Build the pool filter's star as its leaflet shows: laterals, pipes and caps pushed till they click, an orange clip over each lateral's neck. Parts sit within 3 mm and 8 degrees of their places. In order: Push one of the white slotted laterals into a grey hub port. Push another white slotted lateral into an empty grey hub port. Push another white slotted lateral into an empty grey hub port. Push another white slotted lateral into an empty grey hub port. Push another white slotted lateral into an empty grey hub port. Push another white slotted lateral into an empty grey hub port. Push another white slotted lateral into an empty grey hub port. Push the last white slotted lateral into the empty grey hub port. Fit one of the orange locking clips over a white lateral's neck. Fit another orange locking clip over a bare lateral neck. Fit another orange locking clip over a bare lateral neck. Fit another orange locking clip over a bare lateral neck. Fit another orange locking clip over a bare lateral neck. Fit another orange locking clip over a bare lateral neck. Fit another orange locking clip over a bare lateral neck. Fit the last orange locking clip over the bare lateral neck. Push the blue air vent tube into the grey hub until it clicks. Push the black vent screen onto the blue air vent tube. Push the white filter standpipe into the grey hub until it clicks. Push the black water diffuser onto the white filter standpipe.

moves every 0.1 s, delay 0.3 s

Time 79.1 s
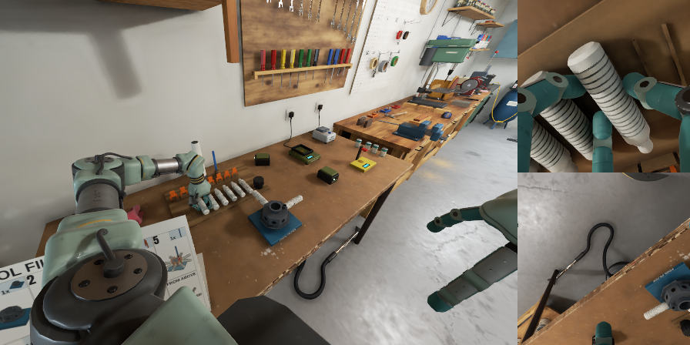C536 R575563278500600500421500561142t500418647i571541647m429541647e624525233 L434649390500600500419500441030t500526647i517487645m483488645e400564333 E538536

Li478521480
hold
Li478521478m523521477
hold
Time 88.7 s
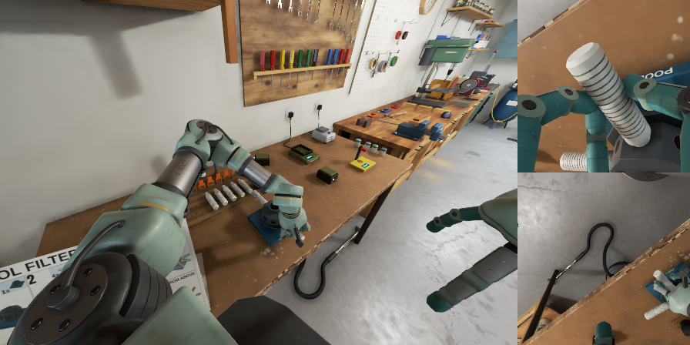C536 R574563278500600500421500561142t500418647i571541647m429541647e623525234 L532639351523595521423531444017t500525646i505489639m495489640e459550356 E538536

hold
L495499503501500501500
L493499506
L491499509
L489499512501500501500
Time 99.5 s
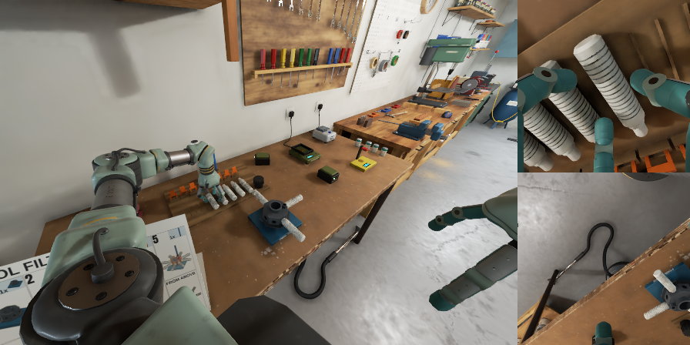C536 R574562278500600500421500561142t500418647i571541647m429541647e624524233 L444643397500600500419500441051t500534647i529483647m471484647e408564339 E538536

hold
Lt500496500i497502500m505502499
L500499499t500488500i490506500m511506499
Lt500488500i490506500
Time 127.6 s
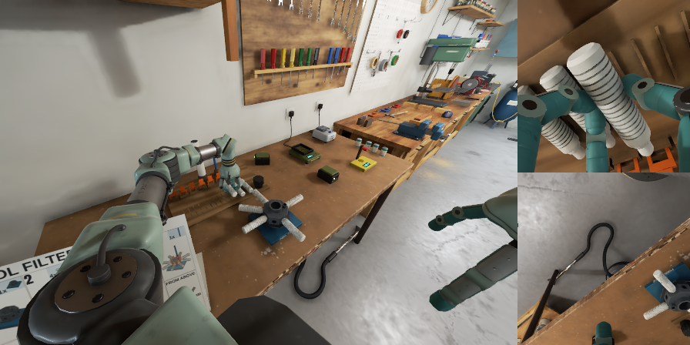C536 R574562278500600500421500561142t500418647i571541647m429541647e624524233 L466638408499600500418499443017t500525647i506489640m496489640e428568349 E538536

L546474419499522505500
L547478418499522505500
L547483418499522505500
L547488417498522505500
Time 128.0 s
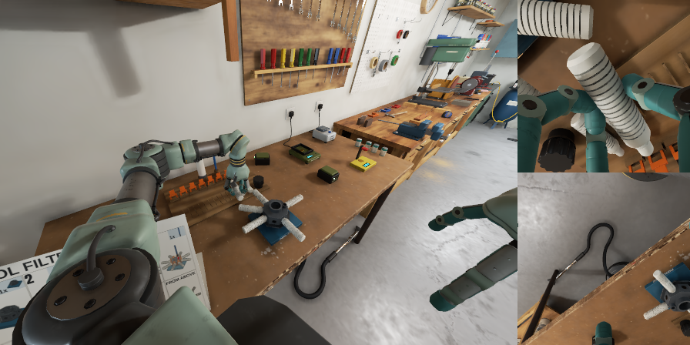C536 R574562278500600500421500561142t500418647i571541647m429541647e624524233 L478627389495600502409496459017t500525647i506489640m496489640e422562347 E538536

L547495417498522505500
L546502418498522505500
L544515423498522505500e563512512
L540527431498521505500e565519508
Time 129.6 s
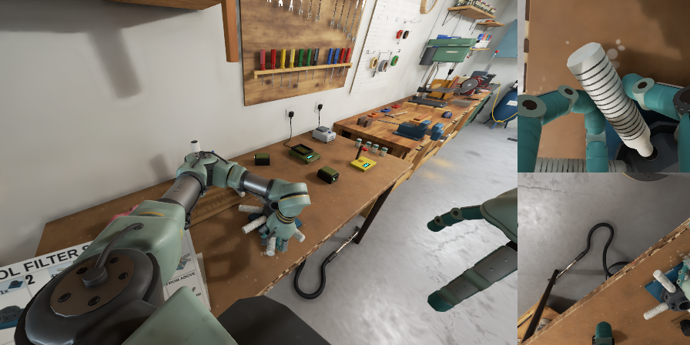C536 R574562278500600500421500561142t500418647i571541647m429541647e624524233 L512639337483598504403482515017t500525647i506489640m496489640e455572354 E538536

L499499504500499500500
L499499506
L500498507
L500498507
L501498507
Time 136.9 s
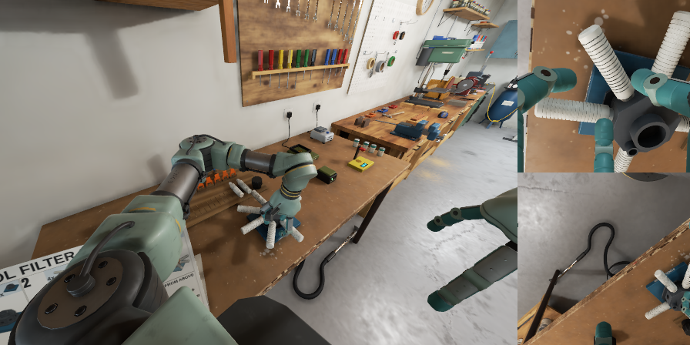C536 R574562278500600500421500561142t500418647i571541647m429541647e624525235 L514620344483599504403483515052t500534646i530483647m471483647e454560355 E538536

B524514464
hold
hold
hold
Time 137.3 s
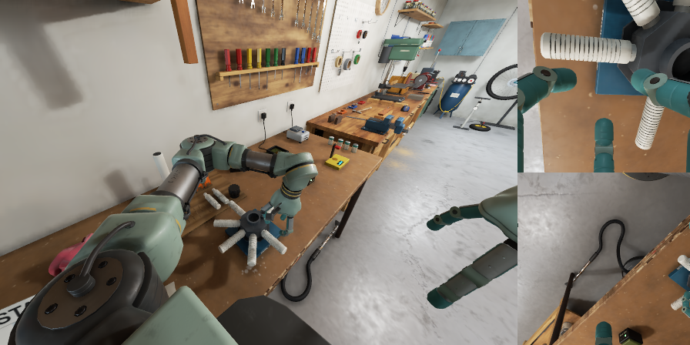C536 R575563278500600499421500561142t500418647i571541647m429541647e623524231 L514621343483598503403483515052t500534646i530483647m471483647e454560351 E538536

hold
hold
hold
hold
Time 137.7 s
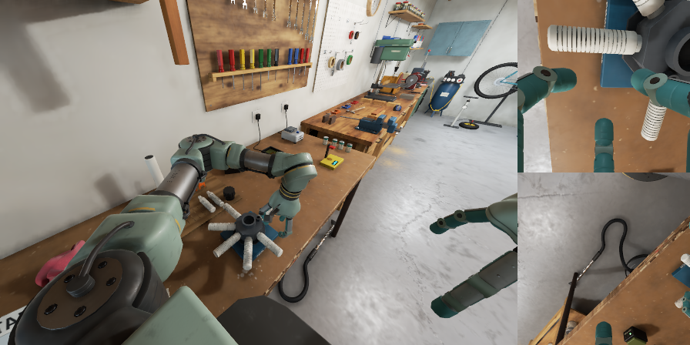C536 R574562277500600501421500561142t500418647i571541647m429541647e624524234 L514620343483599504403483515052t500534646i530483647m471483647e455560357 E538536

hold
L498497496500500500500
hold
hold
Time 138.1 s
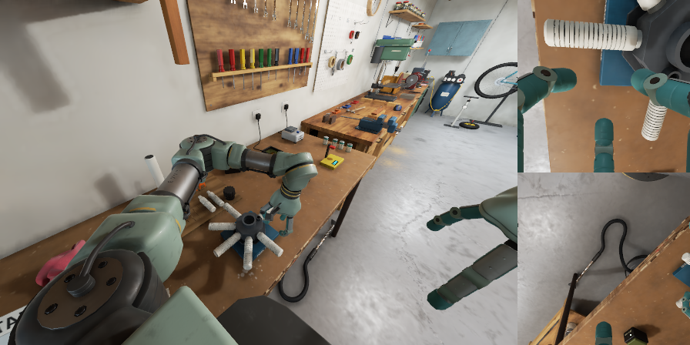C536 R574563278500600499421500561142t500418647i571541647m429541647e623525232 L514621343483598503403483515052t500534646i530483647m471483647e455560354 E538536

hold
L501500500
hold
L496497502
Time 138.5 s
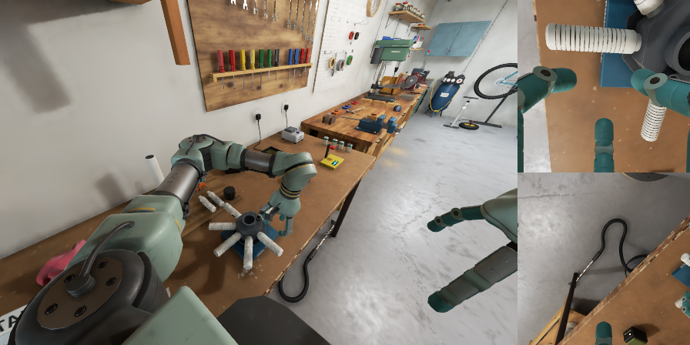C536 R574562278500600500421500561142t500418647i571541647m429541647e624524234 L514620343483598503403483515052t500534646i530483647m471483647e455560356 E538536

L483492509501497499500
L467488519501494498500
L449489532502486497500
L436493541502480496500
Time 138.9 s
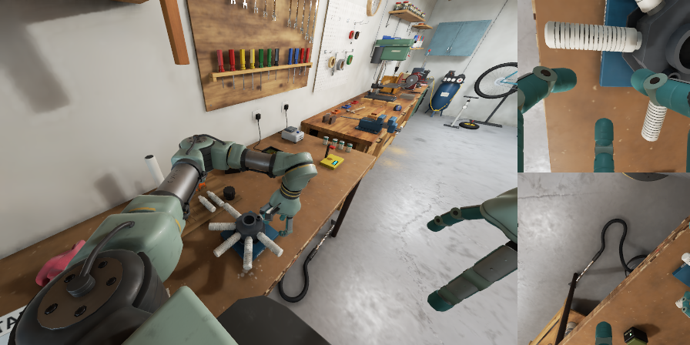C536 R574562278500600500421500561142t500418647i571541647m429541647e623524233 L514620344483598503403483515052t500534646i530483647m471483647e455560355 E538536

L427499548502474495500
L423504550503472494500
L422507551503470494500
L422510550503470495500
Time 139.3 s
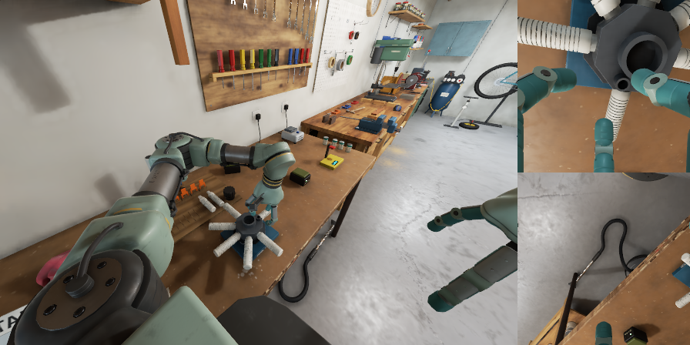C536 R574562278500600500421500561142t500418647i571541647m429541647e623524233 L500618353486599503401486501052t500534646i530483647m471483647e441558354 E538536

L422512550502470495500
L422515550502470495500
L423518549501470495500
L425521548501471495500
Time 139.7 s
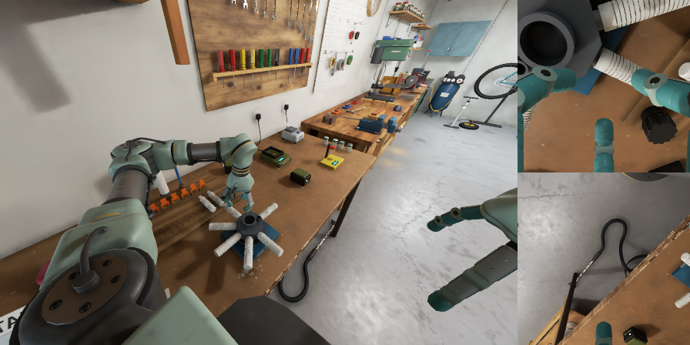C536 R574562278500600500421500561142t500418647i571541647m429541647e624525233 L477620368491600501405492471052t500534646i530483647m471483647e418560345 E538536

L431525544501473495500
L441529538501476496500
L457533527501483497500
L472532517501489499500
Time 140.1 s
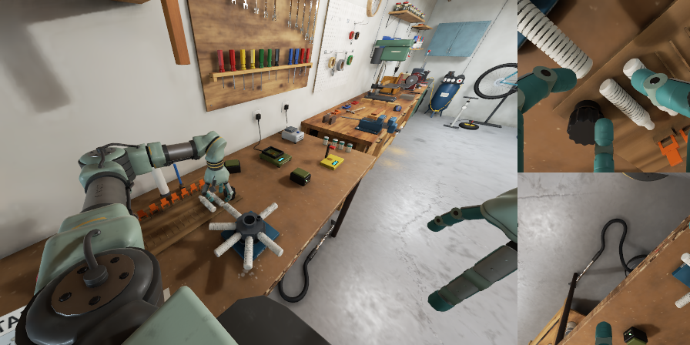C536 R574562278500600500421500561142t500418647i571541647m429541647e624525233 L454626383497600500418497443052t500534646i530483647m471483647e405560337 E538536

L485523508
hold
hold
L500500498500500500500
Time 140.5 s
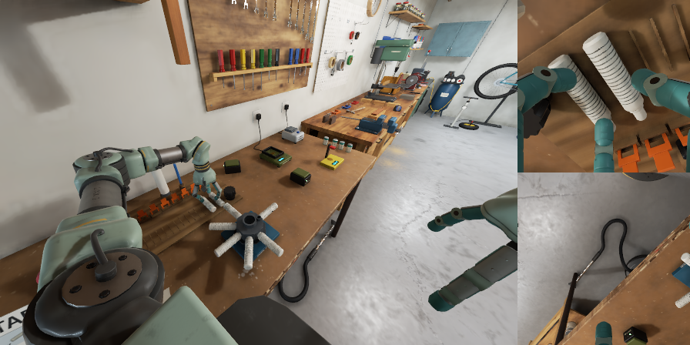C536 R575562278500600500421500561142t500418647i571541647m429541647e624525233 L441636392500600500430500429052t500534646i530483647m471483647e402562335 E538536

L500499498
hold
hold
L501506498
L501513498
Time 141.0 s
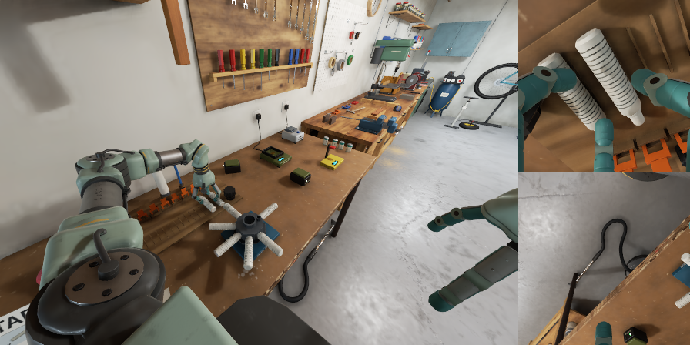C536 R574562278500600500421500561142t500418647i571541647m429541647e624525233 L440639393500600500430500428052t500534646i530483647m471483647e402563335 E538536

L501520497e506505504
L501523498e507506504
L501521498e507505504
L501516498
L500510498
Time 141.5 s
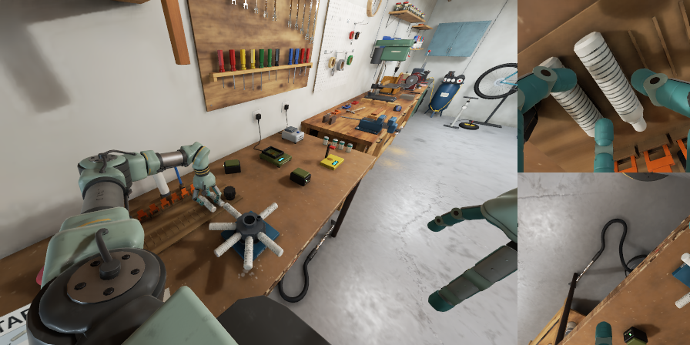C536 R574562278500600500421500561142t500418647i571541647m429541647e624525233 L440642393500600500430500428052t500534646i530483647m471483647e403564335 E538536

hold
hold
Lt500497500i496502500m504502500
Lt500489500i489506500m510506500
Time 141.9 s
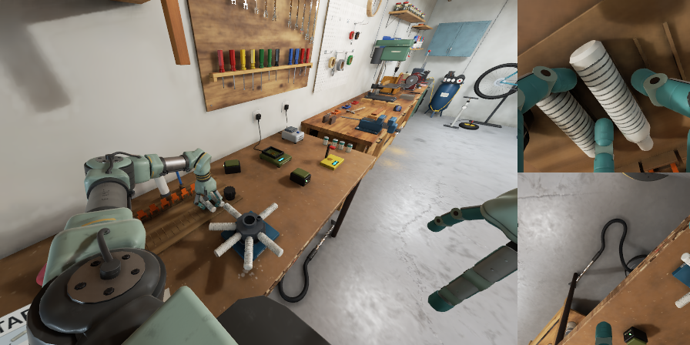C536 R574562278500600500421500561142t500418647i571541647m429541647e624525233 L440648392500600500430500428052t500534646i530483647m471483647e404565336 E538536

Lt500489500m510506500
Li494503500m503502500
Lt500492496i489507494m511507494
Lt500478489i475516483m526516483
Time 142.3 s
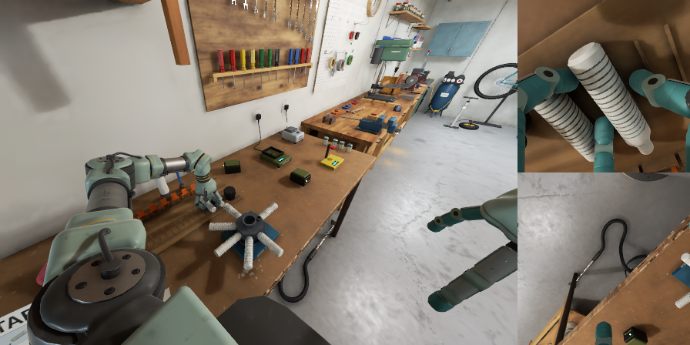C536 R574562278500600500421500561142t500418647i571541647m429541647e624525233 L440649392500600500430500428045t500531646i526485647m474485647e404566336 E538536

Lt500467480i464523469m538523469
Lt500466479i471522475m530522475
Lt500464479i477520479m523520479
hold
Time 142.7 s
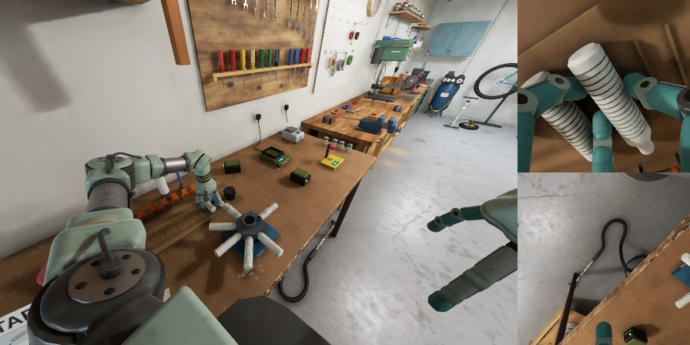C536 R574562278500600500421500561142t500418647i571541647m429541647e624525233 L440649392500600500430500428027t500526646i515488644m485488644e404566336 E538536

hold
hold
L500484499
L502470499500502500500
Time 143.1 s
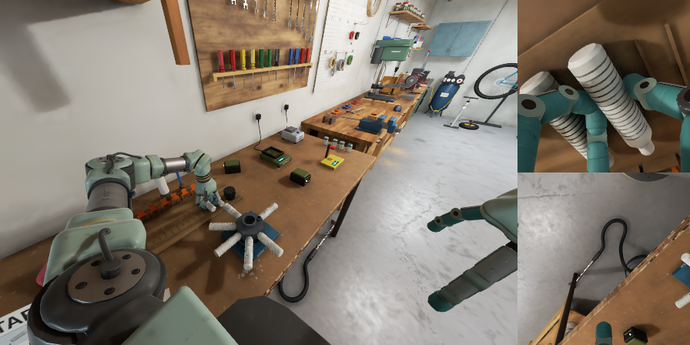C536 R574562278500600500421500561142t500418647i571541647m429541647e624525233 L440649392500600500430500428017t500526646i505490639m495490639e404566336 E538536

L507462499500509500500
L512463498500519500500
L515470498500531500500
L516477498500540500500
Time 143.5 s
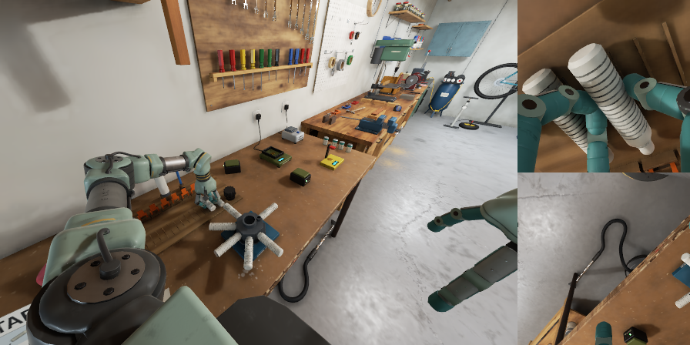C536 R574562278500600500421500561142t500418647i571541647m429541647e624525233 L440646392500600500430500428017t500526646i505490639m495490640e404565336 E538536

L517483498500546500500
L518486498500549500500
L518488498499550499500
L519489498499550499500
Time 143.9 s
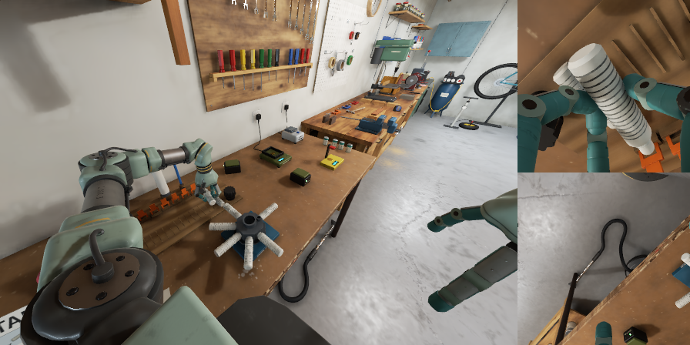C536 R575562278500600500421500561142t500418647i571541647m429541647e624525233 L444637393500600500415500448017t500526646i505490639m495490640e404562336 E538536

L519490498499550499500
L520491499500550500500
L520491499500550500500
L520492499500550500500
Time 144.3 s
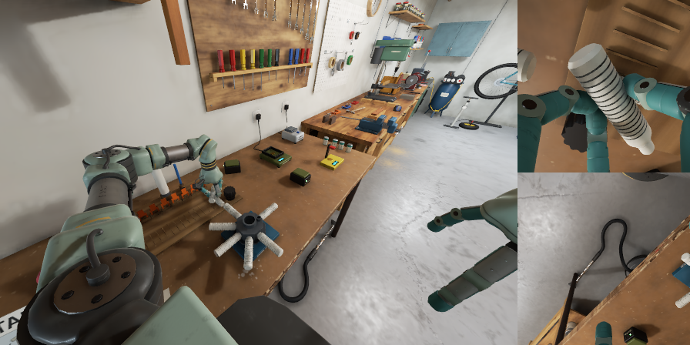C536 R574562278500600500421500561142t500418647i571541647m429541647e624525233 L449633392500600499400500496017t500526646i505490639m495490640e406562338 E538536

L520493498500550499500
L520493498500550499500
L520494498500550499500e514494509
L521494499500550499500e518495511
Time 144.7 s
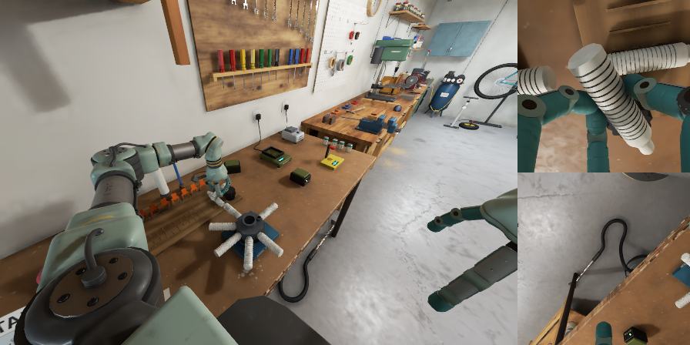C536 R574562278500600500421500561142t500418647i571541647m429541647e624525233 L455631392500600499411501546017t500526646i505490639m495490640e409561340 E538536

L521495499500549499500
L520495499500549499500
R500499498 L521496499500550499500
L520497499500550499500
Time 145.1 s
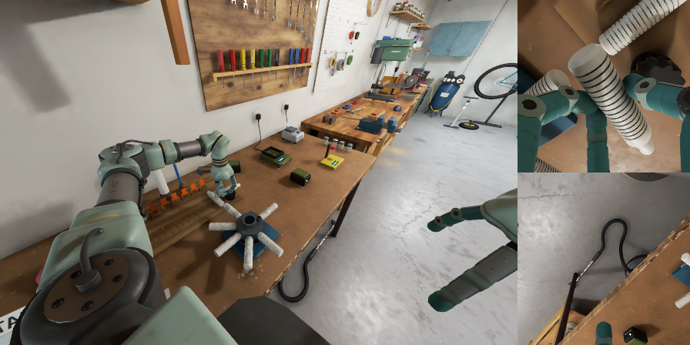C536 R574562278500600500421500561142t500418647i571541647m429541647e624525233 L461629392500600498446501584017t500526646i505490639m495490640e413560342 E538536

L521498499500550499500
L520499499500550499500
L521499499500550499500
L521500499500550499500
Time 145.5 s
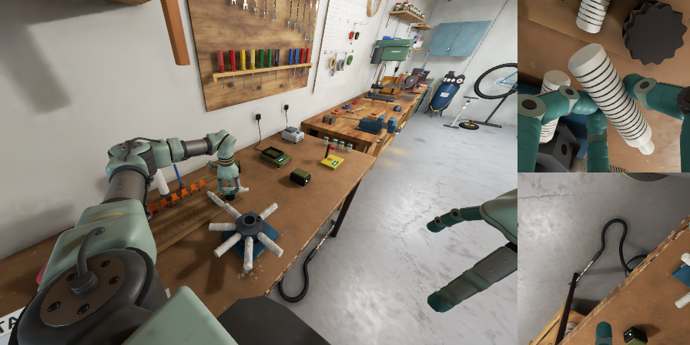C536 R574563278500600500421500561142t500418647i571541647m429541647e624525233 L467629393500600498494502600017t500526646i505490639m495490640e417559345 E538536

L520501499500550499500
L520502499500550499500
L520503499500550499500
L520504498500550499500
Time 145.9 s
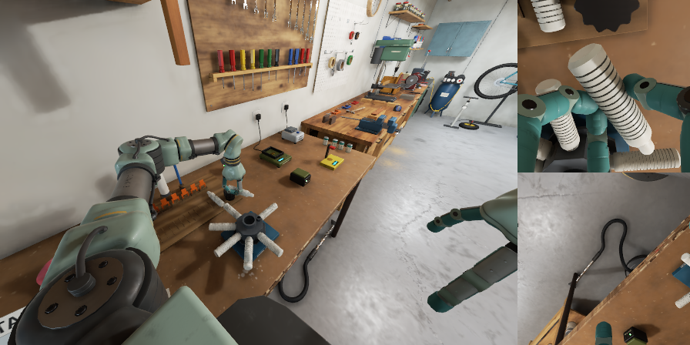C536 R574563278500600500421500561142t500418647i571541647m429541647e624525233 L473629393500600498544502590017t500526646i505490639m495490640e421559347 E538536

L519506498500549498500
L519508497500548498500
L518515497500542498500
L517520494500535499500
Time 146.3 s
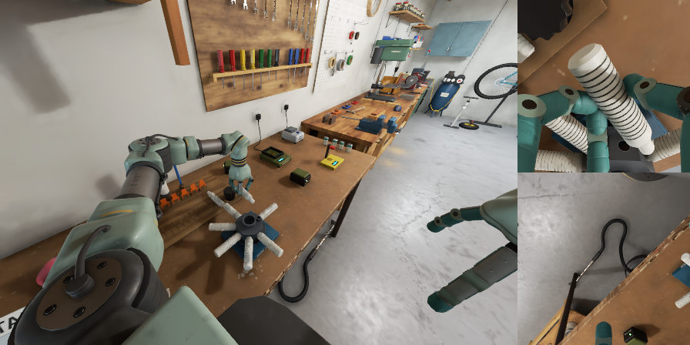C536 R574563278500600500421500561142t500418647i571541647m429541647e624525233 L479631393500600497583502556017t500526646i505490639m495490640e426559349 E538536

L513521489500523499500
L508517484500513500500
L504510485
L501504489
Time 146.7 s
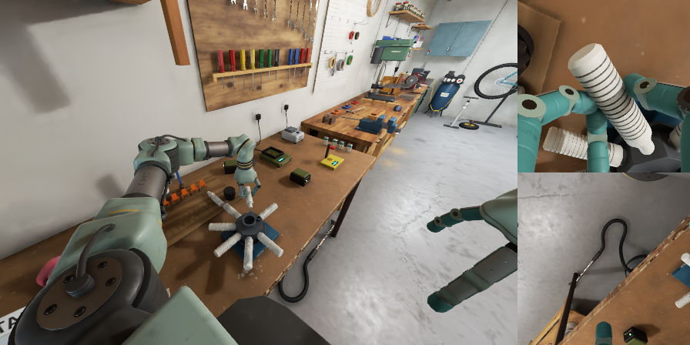C536 R574563278500600500421500561142t500418647i571541647m429541647e624525233 L485635393500600497599500513017t500526646i505490639m495490640e431560351 E538536

hold
hold
hold
hold
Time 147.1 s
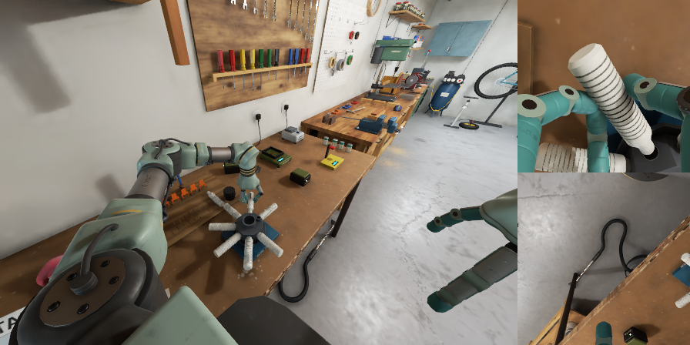C536 R574563278500600500421500561142t500418647i571541647m429541647e624525233 L487640389500600497600500502017t500526646i505490639m495490640e431562351 E538536

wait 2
L501498497
L501498495
L501498493
L500498491
L500498491
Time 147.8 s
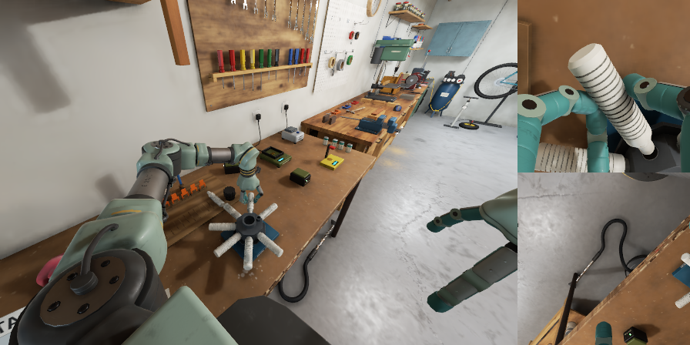C536 R574563278500600500421500561142t500418647i571541647m429541647e624525233 L487640389500600497600500502017t500526646i505490639m495490640e431562351 E538536

L500498490
L500498490
L500498490499500500500
L500498490
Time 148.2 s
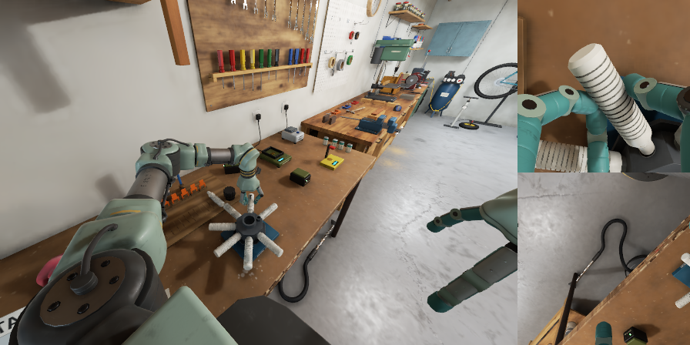C536 R574563278500600500421500561142t500418647i571541647m429541647e624525233 L487640387500600497600500502017t500526646i505490639m495490640e430562350 E538536

L500498490
L500498490
L500498490
L500498491
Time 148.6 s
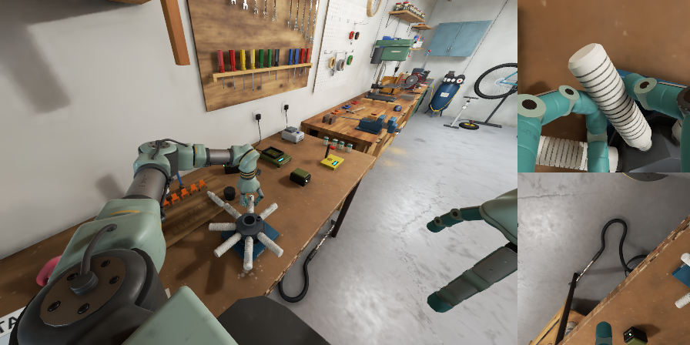C536 R574563278500600500421500561142t500418647i571541647m429541647e624525233 L487640384500600496600500502017t500526646i505490639m495490640e429562350 E538536

L500498493
hold
L500498498500500500500
hold
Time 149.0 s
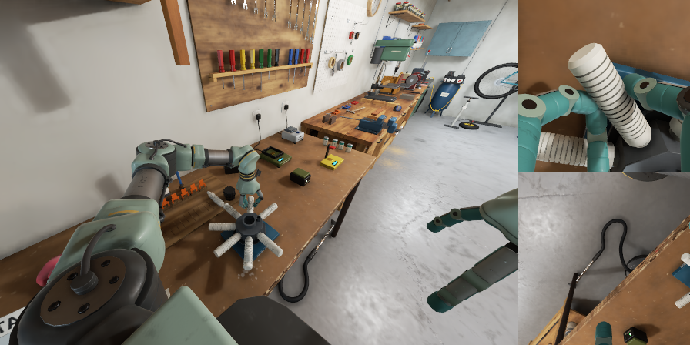C536 R574563278500600500421500561142t500418647i571541647m429541647e624525233 L487640382500600496600500502017t500526646i505490639m495490640e428562350 E538536

hold
hold
hold
hold
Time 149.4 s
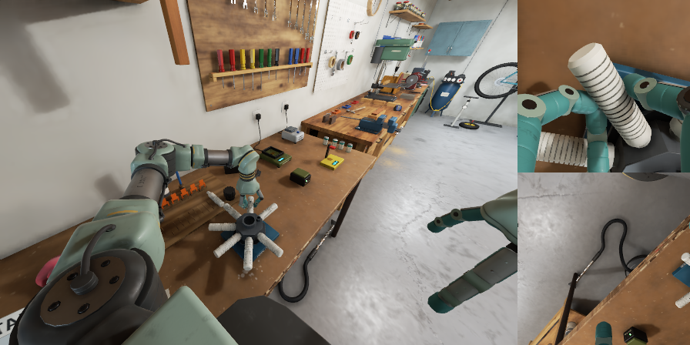C536 R574563278500600500421500561142t500418647i571541647m429541647e624525232 L487639382500600497600500502017t500526646i505490639m495490640e428562349 E538536

L500500493499501500500
L499501489499502501500
L499502485
L498502482
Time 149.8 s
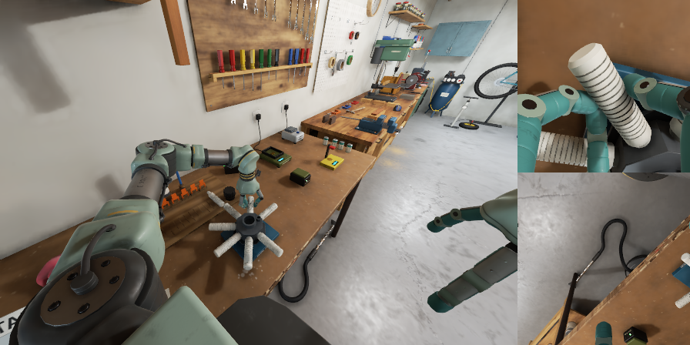C536 R574563278500600500421500561142t500418647i571541647m429541647e624525233 L487640382500600497600500502017t500526646i505490639m495490640e428562350 E538536

L498502482
L498503484498501501500
L499501490498501501500
L500499496498500500500
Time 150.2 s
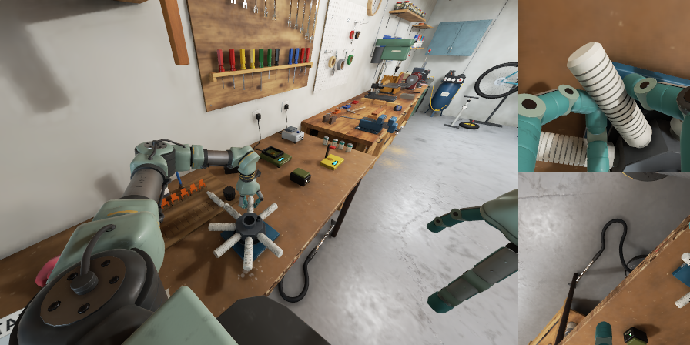C536 R574563278500600500421500561142t500418647i571541647m429541647e624525232 L487640381500600497600500501017t500526646i506490639m496490640e427562348 E538536

L501498500
L501498503499500500500
hold
L501498502
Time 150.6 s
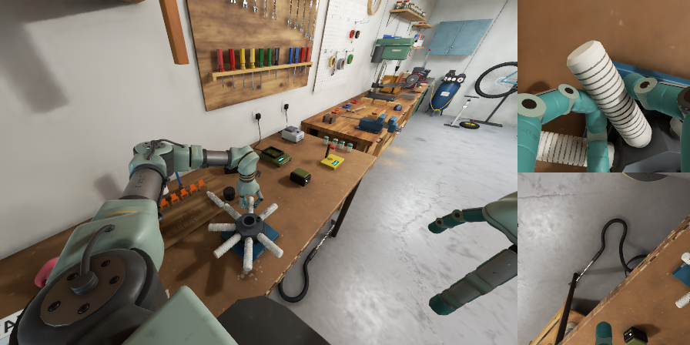C536 R574563277500600500421500561142t500418647i571541647m429541647e624525231 L487640380500600497600500501016t500526646i506490639m496490640e427562348 E538536

hold
hold
hold
hold
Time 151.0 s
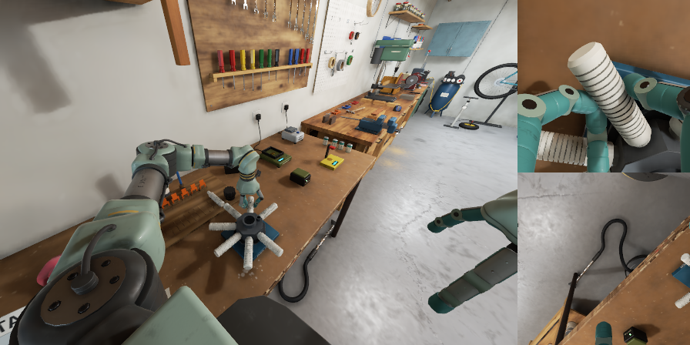C536 R574562278500600500421500561142t500418647i571541647m429541647e624525233 L487640382500600496600500502017t500526646i505490639m495490640e428562350 E538536

L500498499500500500500
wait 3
L500498499
hold
Lm521520478
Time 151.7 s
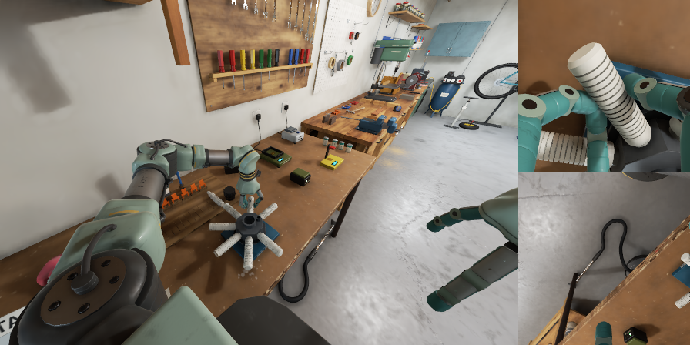C536 R574563278500600500421500561142t500418647i571541647m429541647e624525233 L487640382500600495600500501017t500526646i505490639m495490640e428562350 E538536

Li479520478m521521477
hold
Li480520478m520521477
hold
Li481520479m519520478
L500498498i482520479m518520478
Lt500466481i484518482m516519481
Lt500478490i497511494m503511493
Lt500495498i516500505m484500505
Lt500503501i526495508m474495508
Lt500503501i528495509m472495509
Li521496506m479496506
L500492500t500507500i511496502m489496502
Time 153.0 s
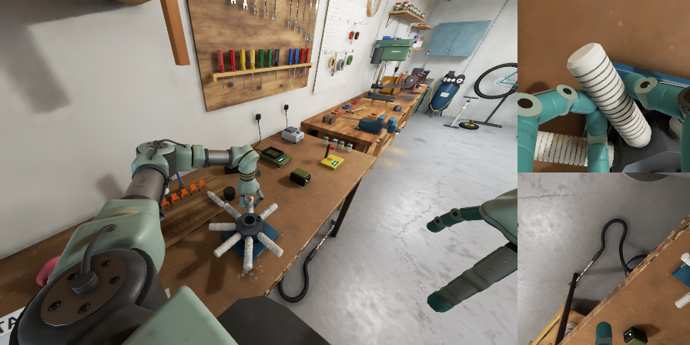C536 R574563278500600500421500561142t500418647i571541647m429541647e624525233 L487640382500600496600500502022t500527646i510488640m490488640e428562350 E538536

L499477502501500500500t500506499i502498499m498498499
L496467505501496500500t500504500i498499499m502499499
L489466506501489500500i496500499m504500499
L484474507501479501500t500499500
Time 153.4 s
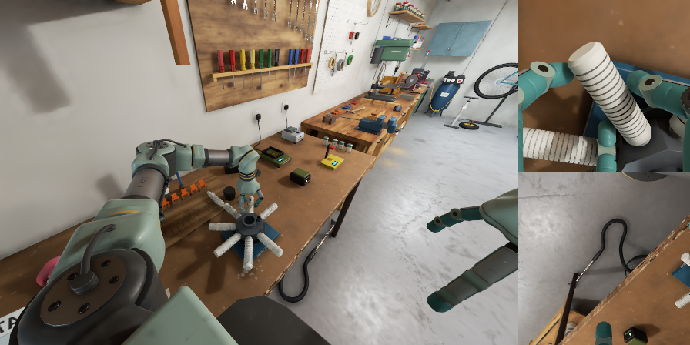C536 R574563278500600500421500561142t500418647i571541647m429541647e624525233 L487639382500600496600500501058t500532647i535483648m465483648e428562350 E538536

L482483507500468501500
L484489506500460501500i498500500m502500500
L485492506500455501500
L485494505501453502500
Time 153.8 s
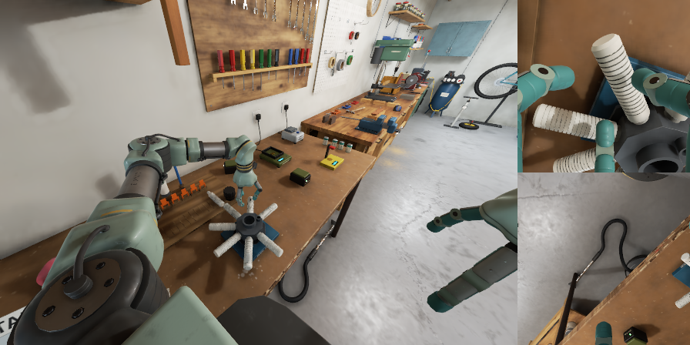C536 R574563278500600500421500561142t500418647i571541647m429541647e624525233 L484630384500600497599500513055t500534647i532483647m468483647e425558349 E538536

L486494505501452502500
L485495504501452502500i499500500m501500500
L485495504500451502500
L485496504500451501500
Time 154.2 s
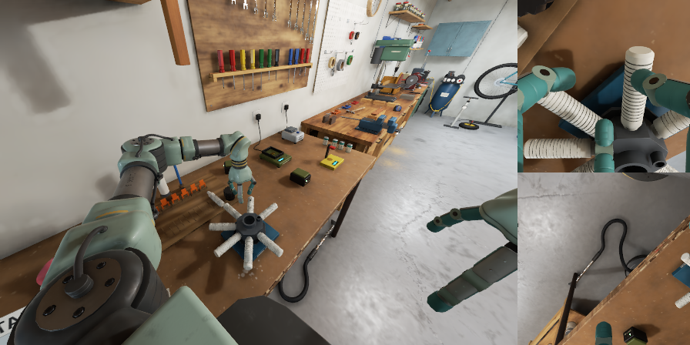C536 R574563278500600500421500561142t500418647i571541647m429541647e624525233 L479628387500600497583501556053t500534646i531483647m469483647e422558348 E538536

L486496505500451501500
L486497505501451501500
L485497505501452502500
L485497505501452502500
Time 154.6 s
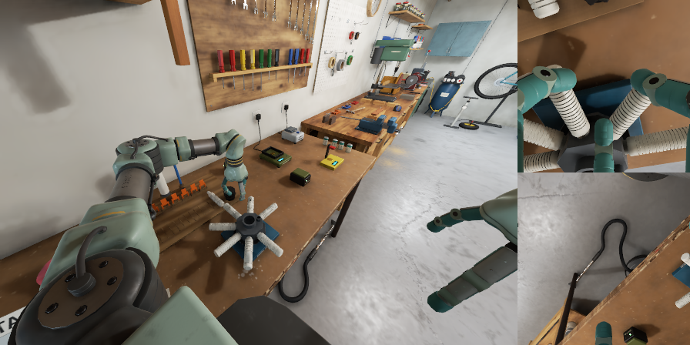C536 R574563278500600500421500561142t500418647i571541647m429541647e624525233 L475627388500600497546502589053t500534646i530483647m470483647e420559347 E538536

L485497505500452501500
L485497505500451501500
L485498505501451501500
L485498505501451501500
